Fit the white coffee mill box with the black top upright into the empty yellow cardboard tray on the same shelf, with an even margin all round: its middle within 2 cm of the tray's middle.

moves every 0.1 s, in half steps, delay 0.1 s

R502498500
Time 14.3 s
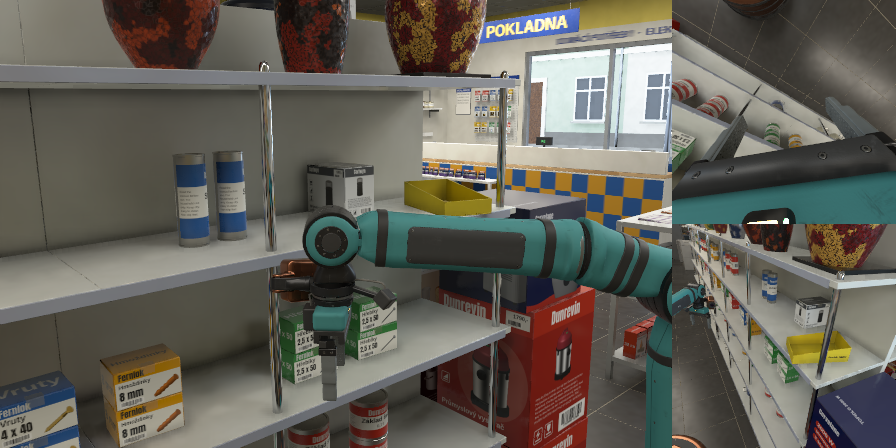C511 R498607466500600500488500401110

R503494508500502502500
R507488519501504504500
R514478540501506508500
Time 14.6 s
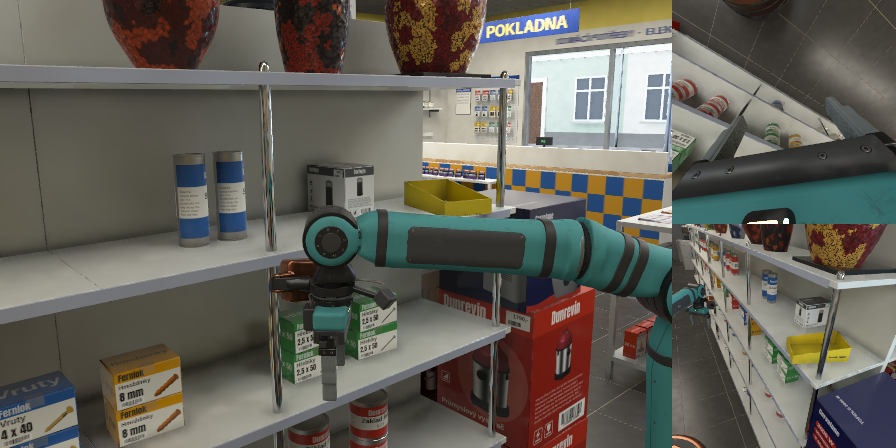C511 R498607466500600500488500401110

R520466564502510512500
R525454587503514518500
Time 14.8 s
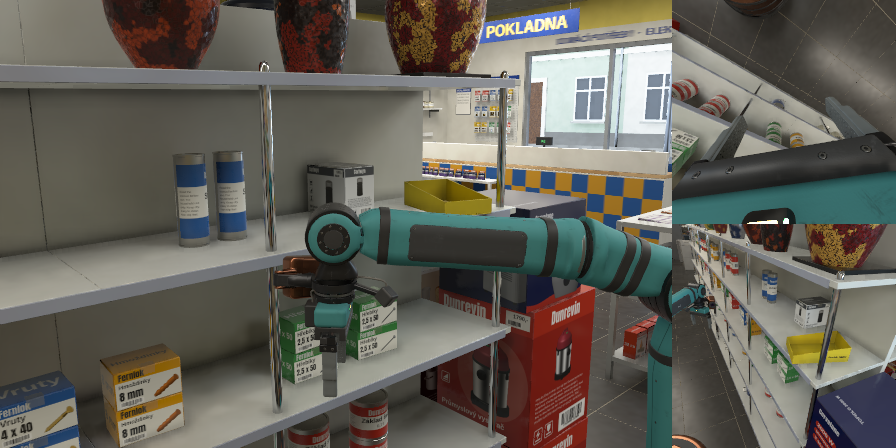C511 R498605469498600500487500401110

R530444607503518522500
R536438620506520523500
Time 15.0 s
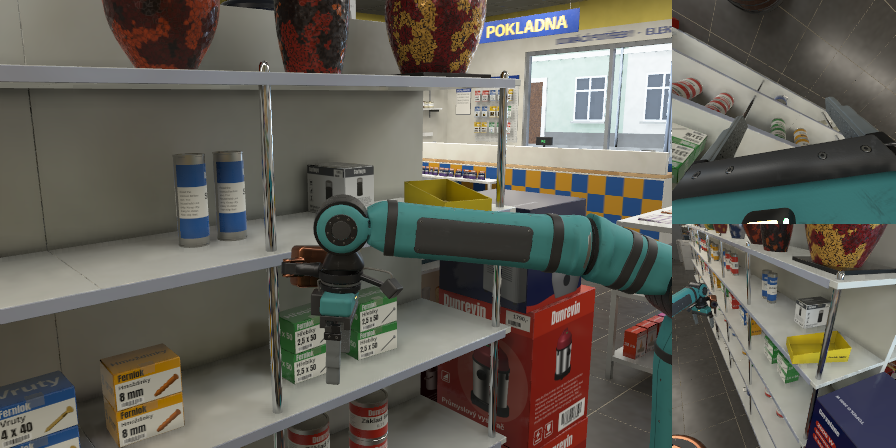C511 R500602475495600501483500401110

R535436626506520525500
R537434628508520525500
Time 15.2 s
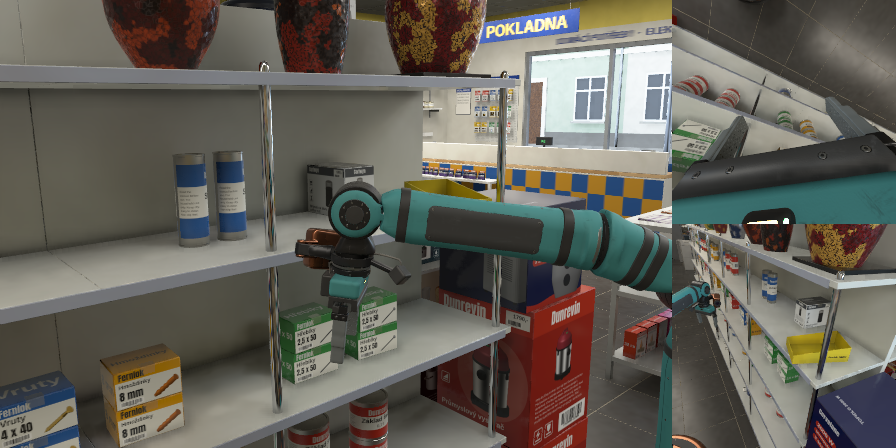C511 R502598484488599502478499402110

R535434628510522525500
R538434630510522525500
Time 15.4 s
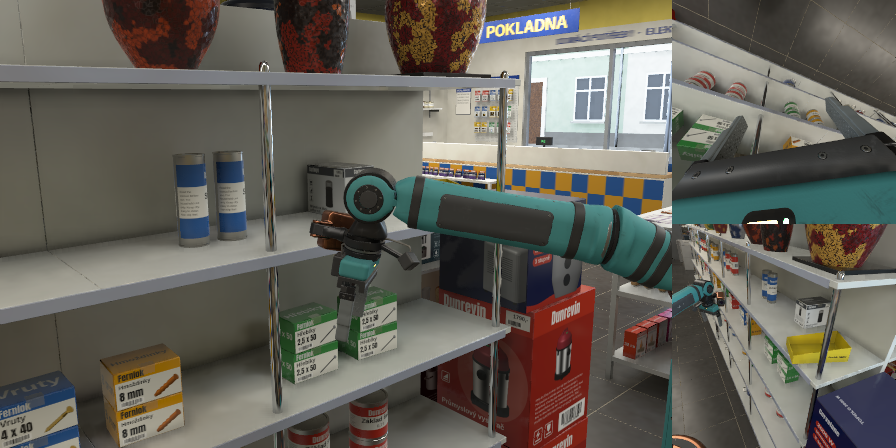C511 R505593494481598504473499404110

R538434630510522525500
R538434630512522525500
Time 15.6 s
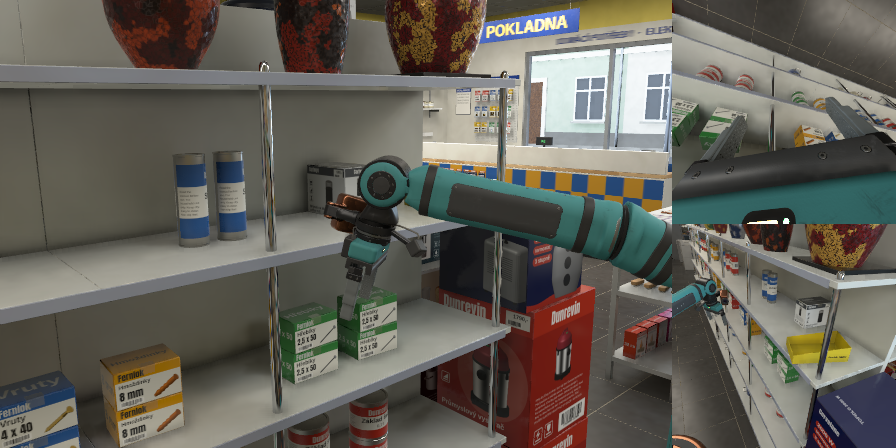C511 R508587505475597508467499406110

R538432630511522523500
R538432630513522522500
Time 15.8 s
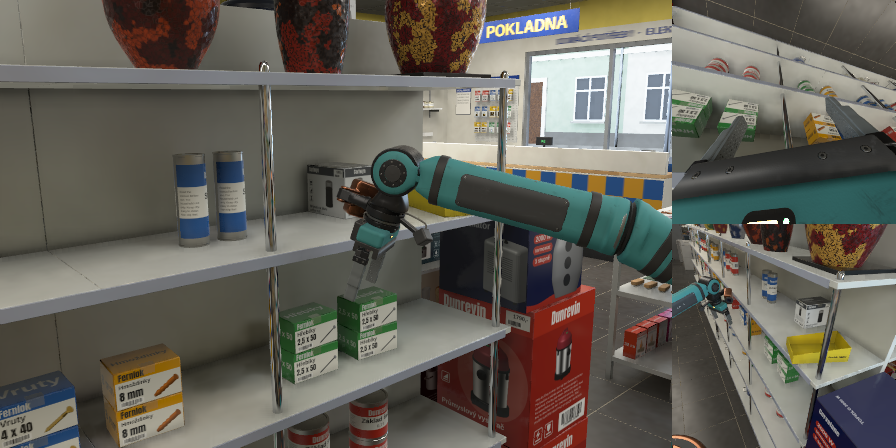C511 R511582515469594512461499408110

R538434630513520522500
R538434630513520522500
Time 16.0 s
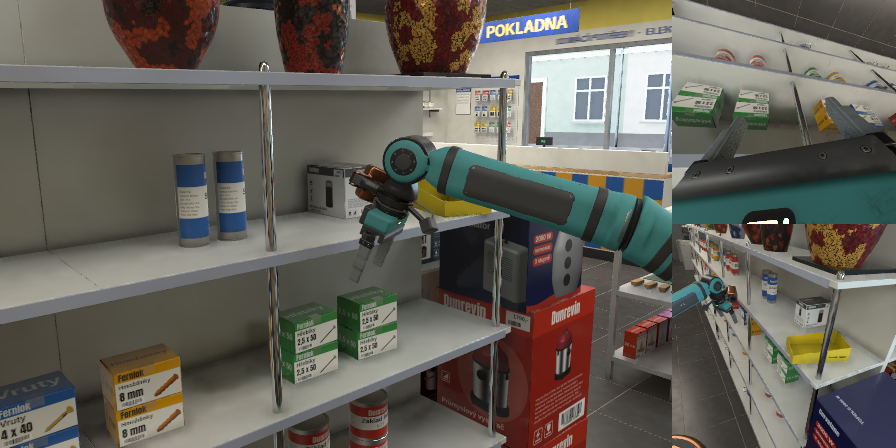C511 R514577525464592517456499410110

R538432632515522522500
R538432632515522522500
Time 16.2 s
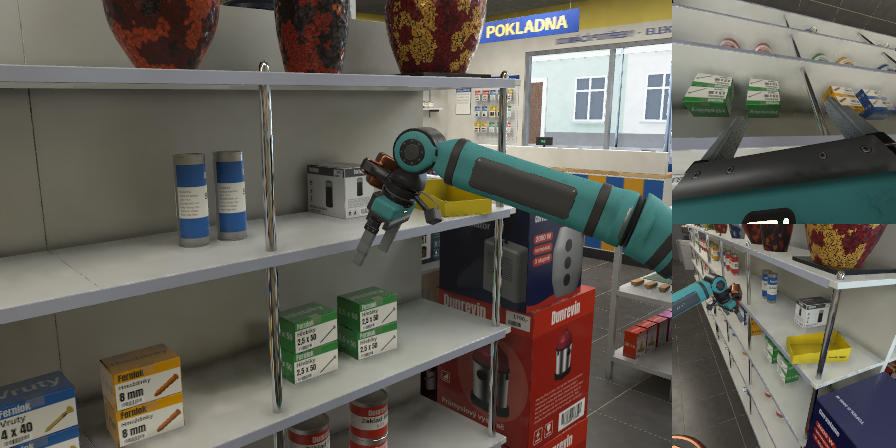C511 R517572536460589522451499413110

R538432632515522522500
R538432632517522522500
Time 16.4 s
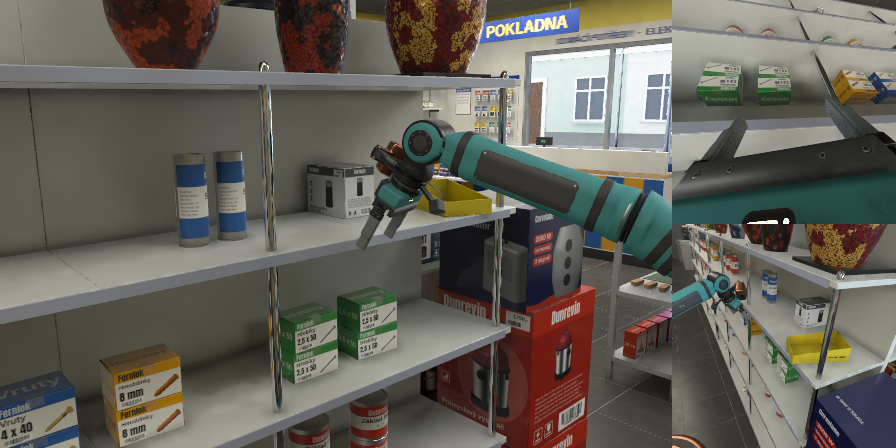C511 R520567546456586528446499416110

R538432634517522522500
R535436636517522520500
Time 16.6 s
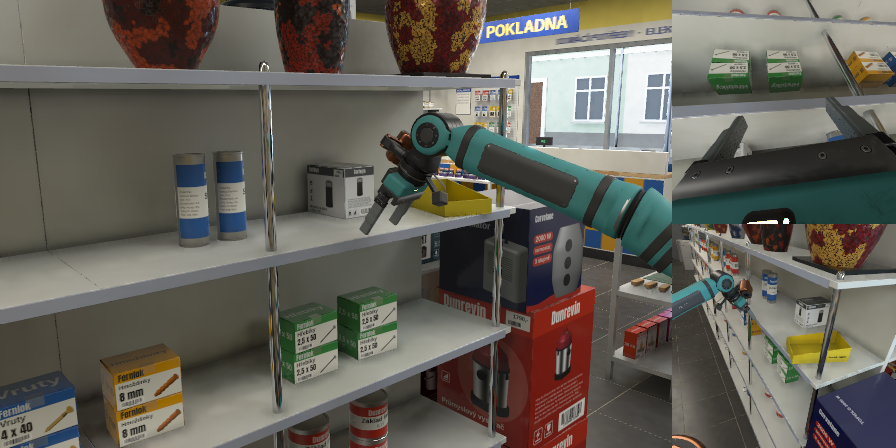C511 R523561557453582533441499419110

R531440639519522519500
R519448643519522517500
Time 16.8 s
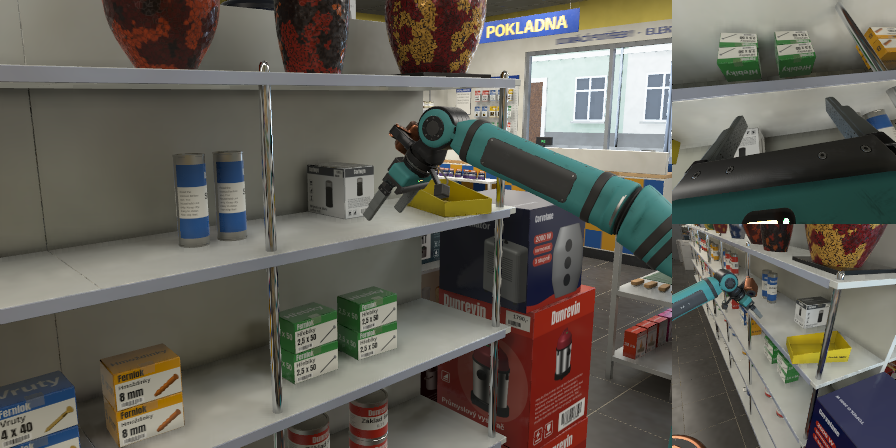C511 R526556568450577540437499423110

R510456646519522517500
R498468646519522517500
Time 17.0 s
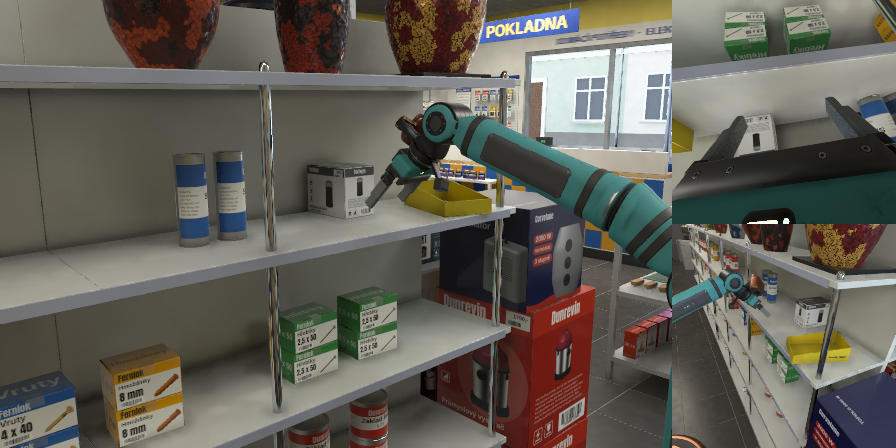C511 R528552579449573546432500427110

R484482648519520517500
R470496636519518515500
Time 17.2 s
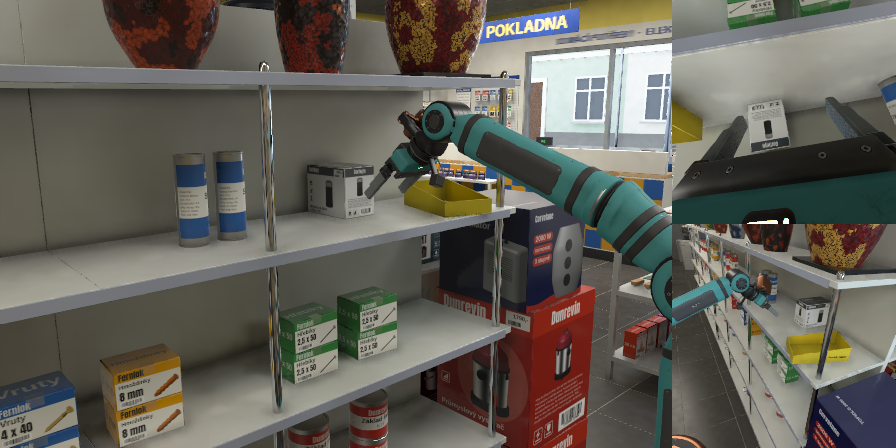C511 R528549591449568553428500431110

R461508619516514512500
R459514591511512508500
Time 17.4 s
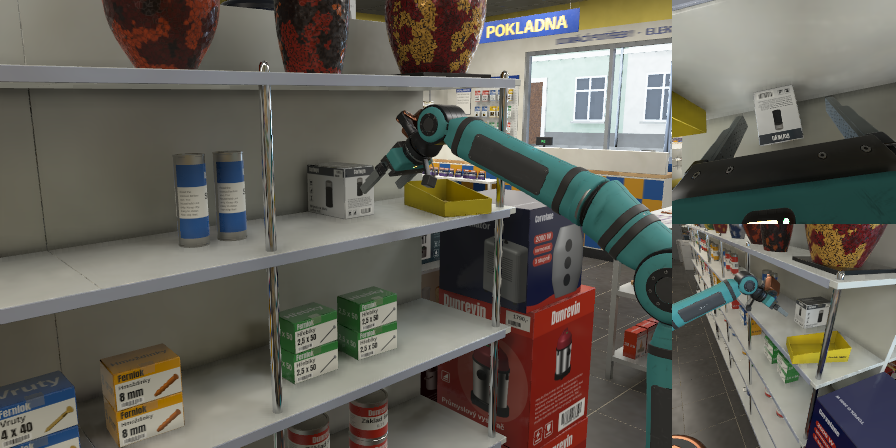C511 R526548602449563559424500435110

R465516564509508505500
R477510538
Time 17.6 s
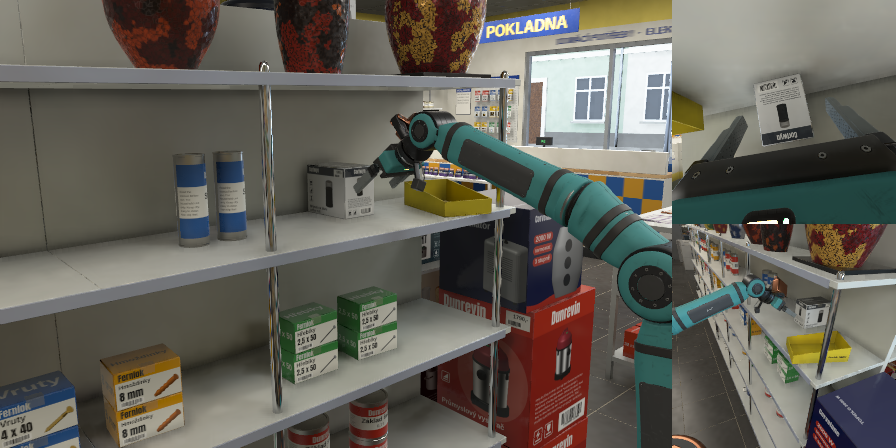C511 R523549611450560562422500437110

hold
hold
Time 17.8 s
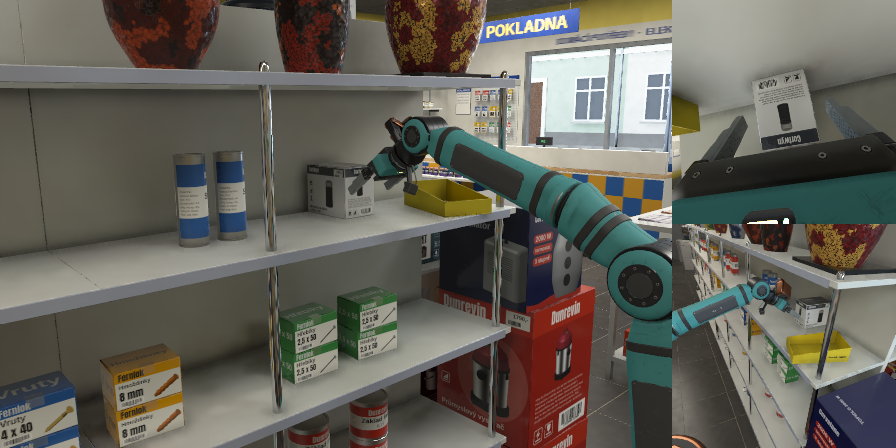C511 R520551616450558564421500439110

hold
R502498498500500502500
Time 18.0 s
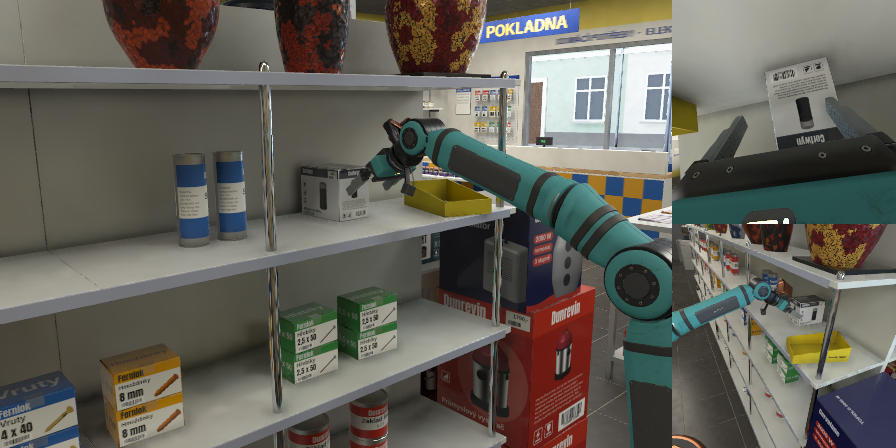C511 R520551616450558565421500439110

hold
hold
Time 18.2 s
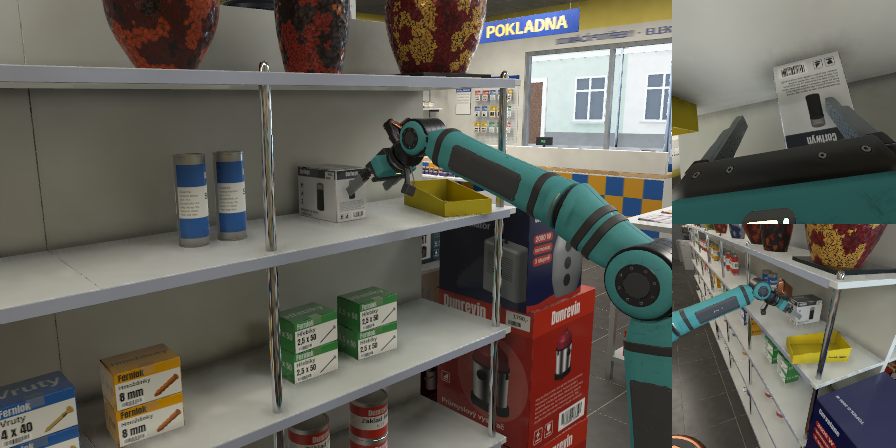C511 R520551616450558565421500439110

R506496483
R505496469
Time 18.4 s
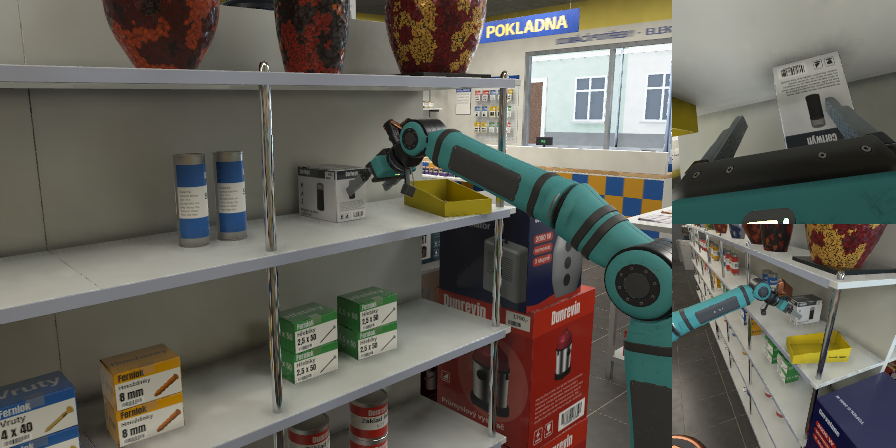C511 R520551617450557565421500439110

R494494448502500502500
R481494440505500503500
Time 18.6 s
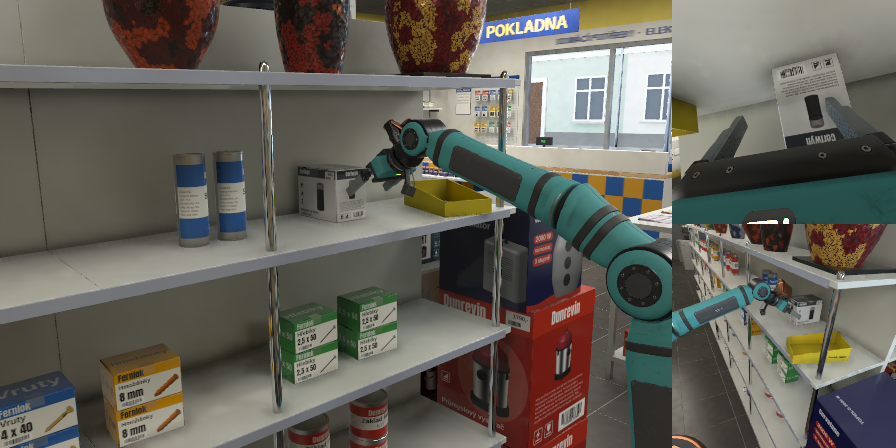C511 R520551615450557565421500439110

R465496455507500505500
R458496478507500505500
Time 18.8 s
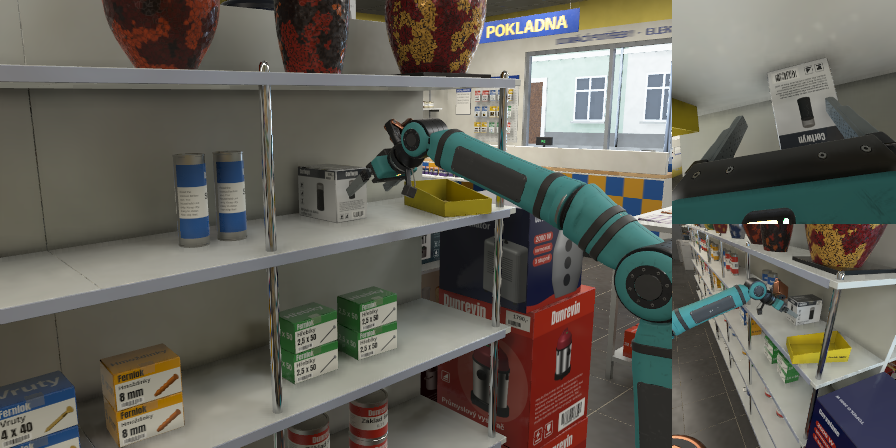C511 R519551611449556565421500439110

R455500511
R455504537
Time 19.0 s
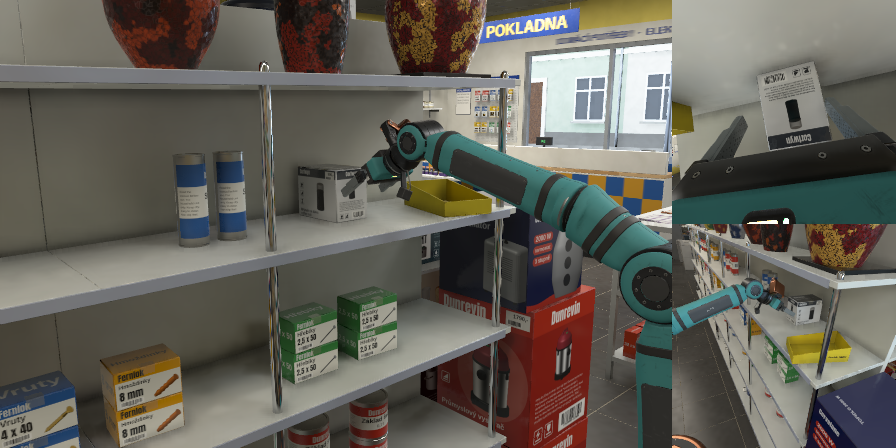C511 R516551608449554567421500439110

R453506554
R454508559
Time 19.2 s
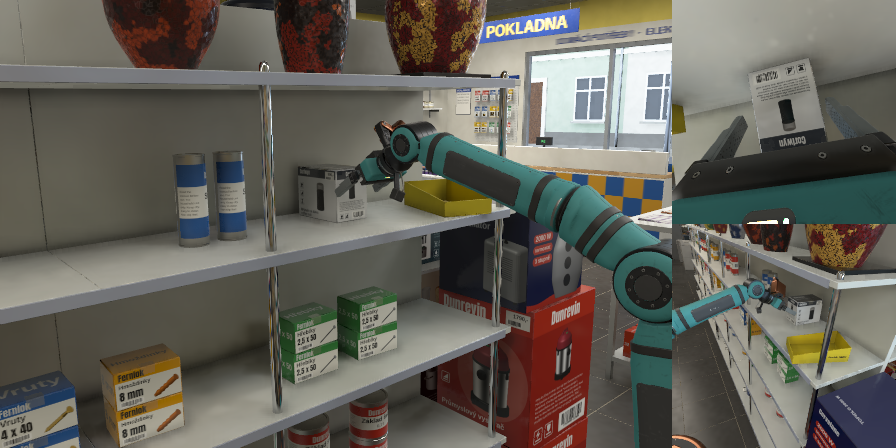C511 R512551610448553567421500439110

R459504553
R468504541
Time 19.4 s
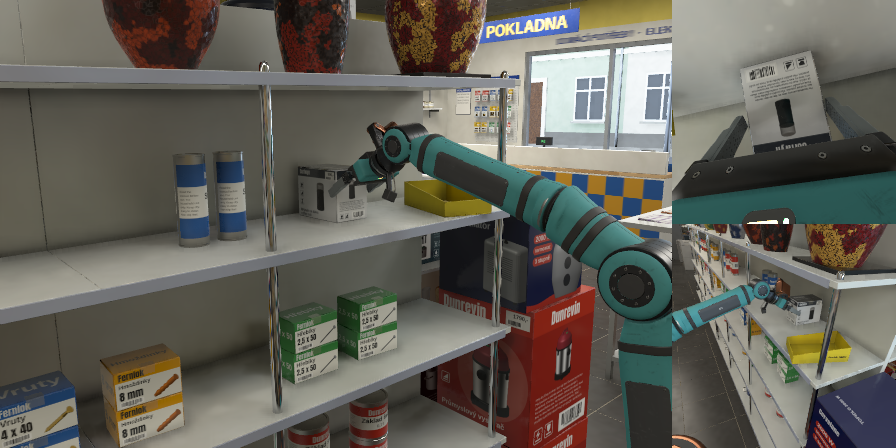C511 R508552615448554567421500439110

R476500530
R483500523
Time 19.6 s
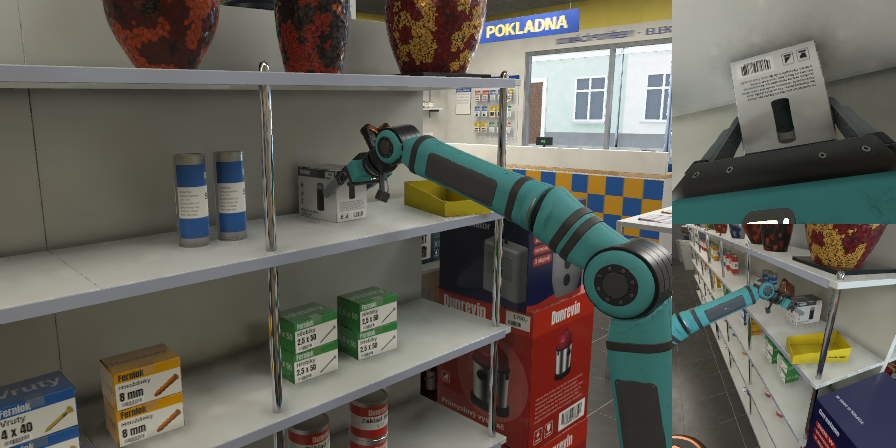C511 R504553619448554567421500439110

hold
hold
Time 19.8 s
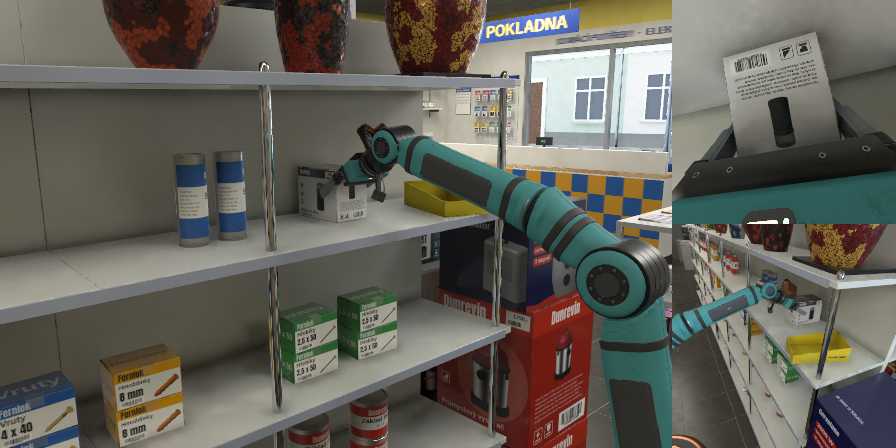C511 R503553621448554567421500439110

hold
hold
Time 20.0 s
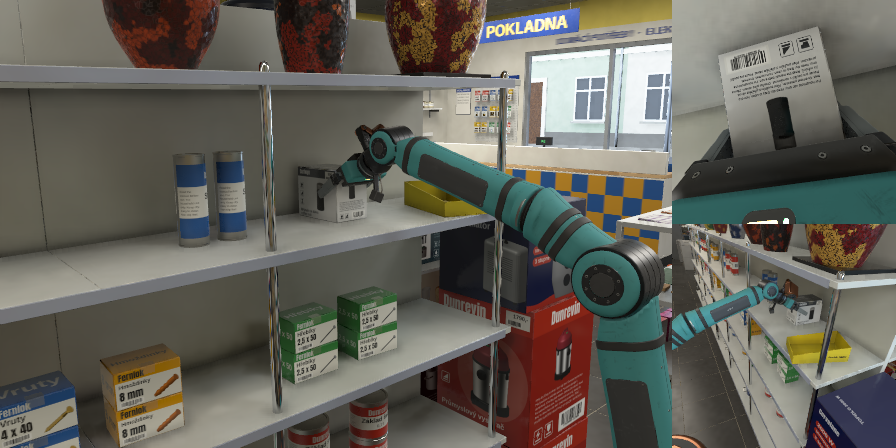C511 R502553623448554567421500439110

R502496498
R502496498500500500460
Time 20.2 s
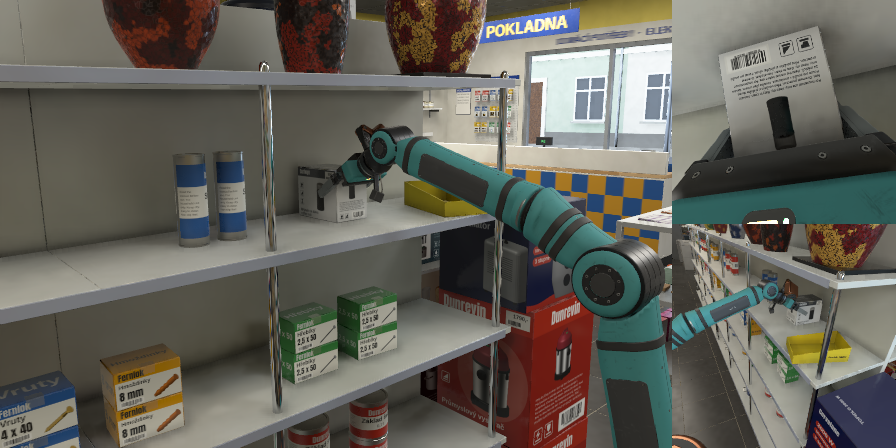C511 R502553623448553567421500439110

R502496498500500500460
R504496497502500500460
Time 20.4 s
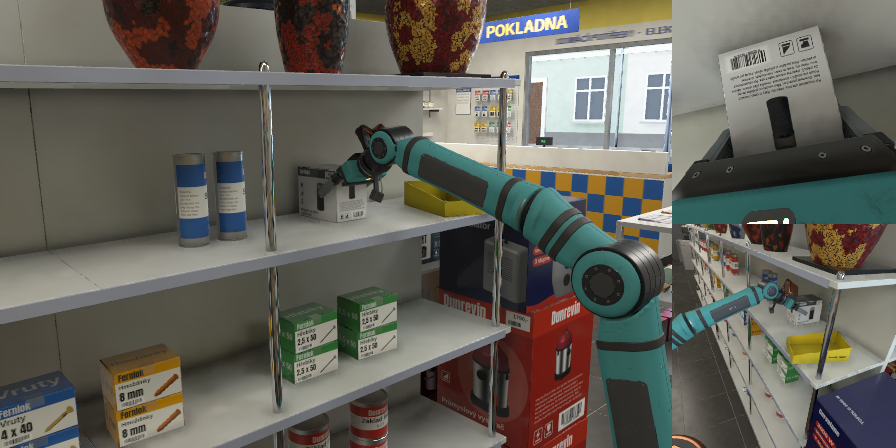C511 R502553623448553567421500439101

R504496497502500500490
R504496497502500500490
R504496497500500500490
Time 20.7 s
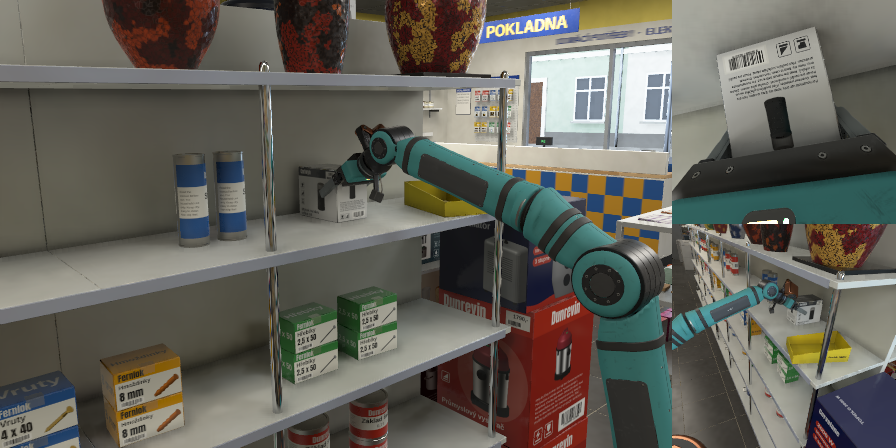C511 R502553623448553567421500438100

hold
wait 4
R510488500
